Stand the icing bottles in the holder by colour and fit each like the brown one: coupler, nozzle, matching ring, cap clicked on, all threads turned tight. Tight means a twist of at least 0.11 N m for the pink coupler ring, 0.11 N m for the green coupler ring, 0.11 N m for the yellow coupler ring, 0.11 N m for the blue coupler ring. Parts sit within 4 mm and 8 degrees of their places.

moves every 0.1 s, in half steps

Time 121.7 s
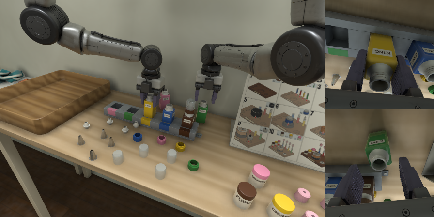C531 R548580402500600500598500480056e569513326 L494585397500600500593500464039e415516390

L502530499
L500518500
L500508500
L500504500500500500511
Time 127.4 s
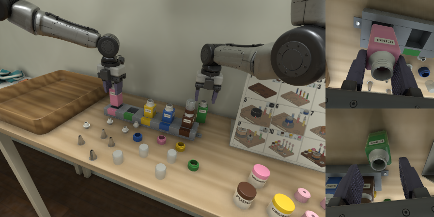C531 R549580402500600500598500480056e569513326 L455579408500600500593500464039e380501393

hold
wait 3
L501500502
L503500501
hold
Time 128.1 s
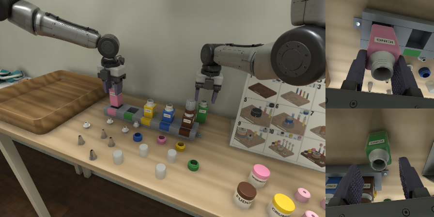C531 R549580402500600500598500480056e569513326 L455579408500600500593500464039e381502393

hold
hold
R500508506 L498502501
R501518510500498500500 L497504499
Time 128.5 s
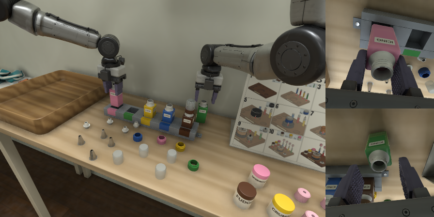C531 R549581403500600500598500480056e569513326 L455579408500600500593500464039e381502393

R501532510 L497512499
R501540504 L499522498
R502538499 L500532500
R500528500 L500534500
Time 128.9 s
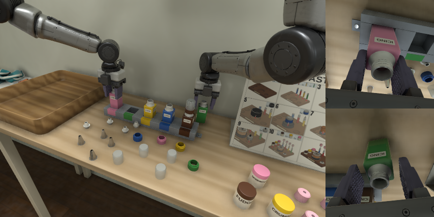C531 R549588404500600500598500480056e568514329 L455584408500600500593500464039e382503393

R500516500 L500528500
R500508500 L500518500
L500510500
hold
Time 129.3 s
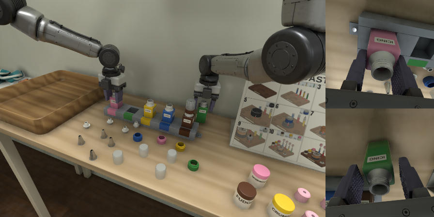C531 R549590404500600500598500480056e567514330 L455588408500600500593500464039e384504392

hold
R500500500500500500480 L500500500500500500511
hold
hold
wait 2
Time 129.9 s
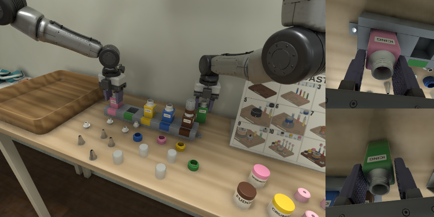C531 R549590404500600500598500480040e567514330 L455588408500600500593500464047e384504392

hold
R498498501 L500498500
R494482500 L500482500
R483466500 L497464497
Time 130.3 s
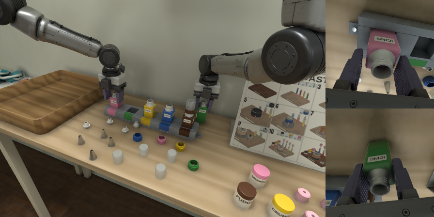C531 R548588404500600500598500480039e567514329 L455587408500600500593500464050e383504392

R458452500500502500500 L485454480
R432446500500504500500 L467462461500498500478
R411444499500506500500 L452494440
R407446501 L444528430500498500500e465480466
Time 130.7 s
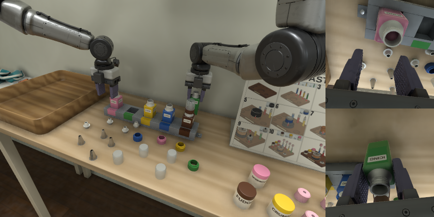C531 R536578404500600500598500478039e562516328 L449580401500600500594500465050e376499389

R405448501500504500500 L443550427500498500500e472486463
R403450500500506500500 L445554428500496500500e481490462
R403452500500506500500 L450552435
R403450500500506500500 L454546442500498500500
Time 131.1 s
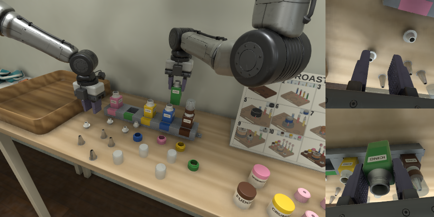C531 R517568404500600500597500474039e550518329 L438591386500600500594500467028e372497381

R403450502500506500500 L467534459
R403450502500506500500 L478522472
R403452502500504500500 L490510489
R401458501500504500500e433496521
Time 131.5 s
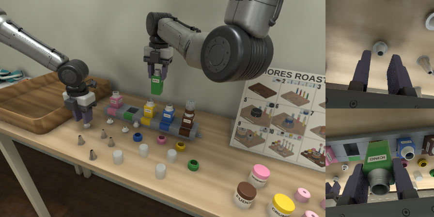C531 R497558404501600500596500471039e535518332 L433596380500600500594500467028e371497377

R400482499500506500500
R404510499501506502500
R423550499499506503500
R449580499
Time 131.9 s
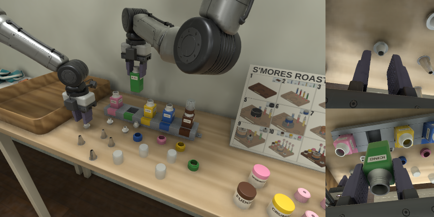C531 R478559404500600500594500467039e523516336 L433596380500600500594500467028e371496377

R477592500500504500500 L502500499
R492586501502504499500
R500566500500504500500
R502544499
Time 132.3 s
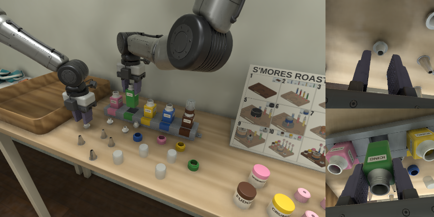C531 R475576404501600500593499464039e520516338 L433596380500600500594500467028e371497377

R503520501501502502500
hold
R500500500
hold
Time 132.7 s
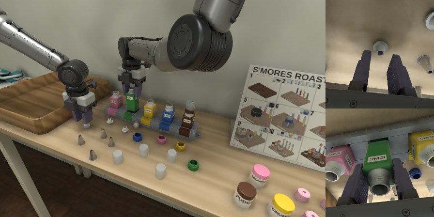C531 R475579404500600500593500463039e520516338 L433596380500600500594500467028e371497377

hold
R501500502
R501504502
R501512502
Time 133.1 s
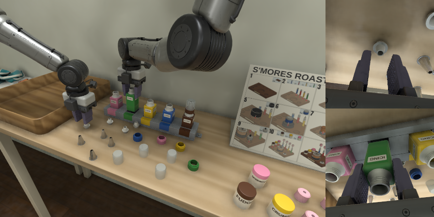C531 R475579404500600500593500464039e520516338 L433596380500600500594500467028e371497377

R500522500
R500530500
R500534500e505500515
R500528500e510502518
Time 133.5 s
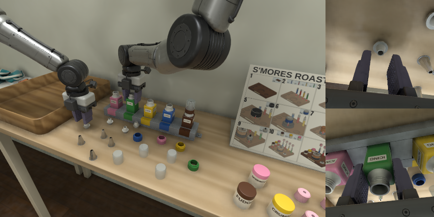C531 R475586404500600500593500463039e520516340 L433596380500600500594500467028e371496377

R502520499e512502515
R500510500e513502512
R500504500500500500511e512502511
hold
